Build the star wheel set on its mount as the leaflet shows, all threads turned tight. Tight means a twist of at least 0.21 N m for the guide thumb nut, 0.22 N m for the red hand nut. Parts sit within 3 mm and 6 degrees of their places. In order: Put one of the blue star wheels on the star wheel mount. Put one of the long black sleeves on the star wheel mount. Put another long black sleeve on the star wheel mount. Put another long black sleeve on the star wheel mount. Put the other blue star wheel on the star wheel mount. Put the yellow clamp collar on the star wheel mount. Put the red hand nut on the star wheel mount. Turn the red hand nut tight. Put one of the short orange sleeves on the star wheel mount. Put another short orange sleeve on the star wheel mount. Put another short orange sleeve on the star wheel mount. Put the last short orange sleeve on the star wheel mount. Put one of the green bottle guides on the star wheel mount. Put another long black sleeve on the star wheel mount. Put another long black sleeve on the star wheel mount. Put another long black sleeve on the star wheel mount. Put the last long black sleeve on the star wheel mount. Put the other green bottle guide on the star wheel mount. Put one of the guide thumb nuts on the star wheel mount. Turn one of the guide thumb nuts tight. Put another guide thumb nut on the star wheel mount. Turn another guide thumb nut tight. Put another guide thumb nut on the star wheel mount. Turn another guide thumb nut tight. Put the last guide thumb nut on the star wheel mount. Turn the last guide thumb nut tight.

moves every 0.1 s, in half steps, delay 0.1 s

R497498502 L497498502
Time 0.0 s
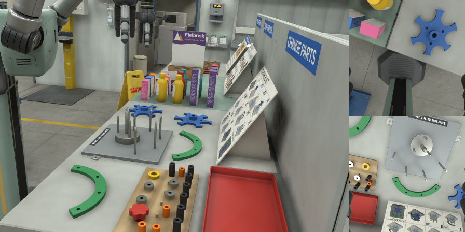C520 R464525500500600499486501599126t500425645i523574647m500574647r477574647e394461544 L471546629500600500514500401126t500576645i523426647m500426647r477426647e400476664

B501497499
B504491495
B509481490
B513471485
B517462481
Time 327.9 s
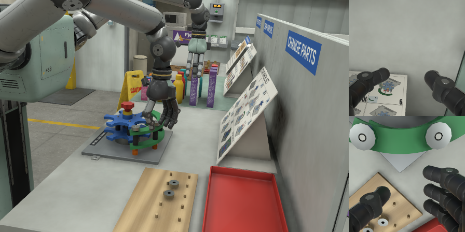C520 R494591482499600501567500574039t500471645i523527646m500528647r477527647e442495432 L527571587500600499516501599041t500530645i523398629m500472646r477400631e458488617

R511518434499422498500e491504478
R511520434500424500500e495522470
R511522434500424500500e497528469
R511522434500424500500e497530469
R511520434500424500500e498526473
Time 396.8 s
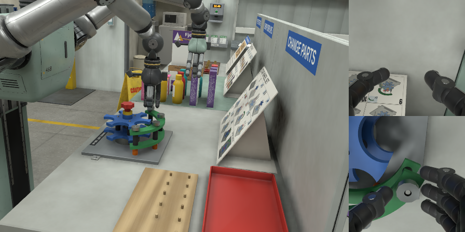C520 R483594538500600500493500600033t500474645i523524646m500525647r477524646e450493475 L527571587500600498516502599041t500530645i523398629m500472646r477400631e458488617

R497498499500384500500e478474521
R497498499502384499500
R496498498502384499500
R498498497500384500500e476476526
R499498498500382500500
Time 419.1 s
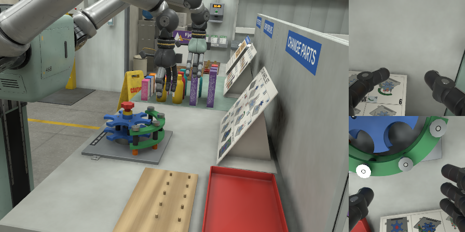C520 R495573521499600500526500597079t500451645i523548647m500548647r477548647e445486465 L527571587500600498516502599041t500530645i523398629m500472646r477400631e458488617

hold
hold
hold
hold
hold
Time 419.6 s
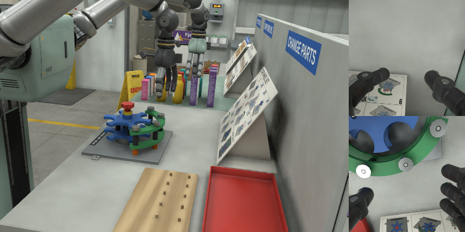C520 R495573521499600500526500597079t500451645i523548647m500548647r477548647e445486465 L527571587500600498516502599041t500530645i523398629m500472646r477400631e458488617

done
